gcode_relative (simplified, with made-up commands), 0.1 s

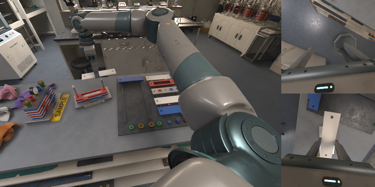R 728 -287 185, 0 0 -100, -92 40 0, 55. L 385 378 380, -1 0 -100, 0 -100 0, 128. Base. Head -43 42. Camera 116 -56 577, 54 -51 -68, -69 -73 0

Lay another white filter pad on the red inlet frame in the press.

T1 G91 G1 X6.2 Y15.9 Z-4.3 A-0.3 B-0.3 C1.5 S43.2
